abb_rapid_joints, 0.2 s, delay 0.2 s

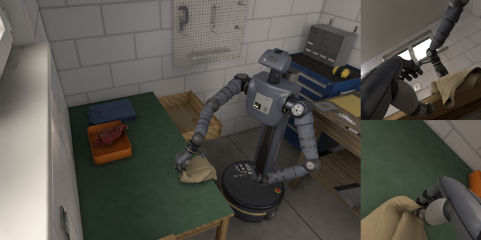R joints 83 -4 -93 30 56 -60 60, 765 -37 225, 0 0 -100, 97 -26 0, 0, tips 13 39 124, 22 51 126, 1 50 127, -12 47 121, -28 49 109. L joints 15 38 -75 81 -126 -78 158, 447 115 137, 87 -49 -3, -3 1 -100, 66, tips 15 -7 125, 21 -87 125, 4 -88 125, -13 -88 121, -28 -90 109. Torso joints 639. Base. Camera 1446 766 1333, -52 -63 -58, -77 63 1
T_ROB_R: MoveAbsJ [82.5,-3.8,-92.9,30.4,56.5,-60.2,60.0], vmax, fine, tool0;
T_ROB_R: g_MoveTo 0.0;
T_ROB_R: Set_thumb [12.9,38.5,124.0];
T_ROB_R: Set_index [21.7,50.6,125.8];
T_ROB_R: Set_middle [1.4,49.6,126.9];
T_ROB_R: Set_ring [-12.5,47.3,121.4];
T_ROB_R: Set_little [-27.9,49.2,109.5];
T_ROB_L: MoveAbsJ [15.1,38.2,-75.3,81.5,-125.8,-77.9,157.9], vmax, fine, tool0;
T_ROB_L: g_MoveTo 65.9;
T_ROB_L: Set_thumb [14.8,-6.5,124.6];
T_ROB_L: Set_index [21.0,-87.2,125.3];
T_ROB_L: Set_middle [4.0,-87.6,125.4];
T_ROB_L: Set_ring [-12.8,-87.8,121.4];
T_ROB_L: Set_little [-27.9,-89.9,108.9];
Set_torso [638.6];
Set_base [0.0,0.0,0.0];

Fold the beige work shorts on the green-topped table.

T_ROB_R: MoveAbsJ [82.3,-0.3,-92.4,33.3,55.9,-60.3,60.2], vmax, fine, tool0;
T_ROB_R: Set_thumb [18.8,70.5,108.0];
T_ROB_R: Set_index [18.5,30.5,116.4];
T_ROB_R: Set_middle [4.9,38.1,119.8];
T_ROB_R: Set_little [-27.8,49.6,109.4];
T_ROB_L: g_MoveTo 66.4;
T_ROB_L: Set_thumb [15.0,-5.9,124.5];
T_ROB_L: Set_index [20.9,-86.9,125.3];
T_ROB_L: Set_middle [4.1,-87.8,125.4];
T_ROB_L: Set_ring [-12.7,-88.0,121.4];
T_ROB_L: Set_little [-27.8,-89.9,108.9];
Set_base [0.2,0.0,0.0];
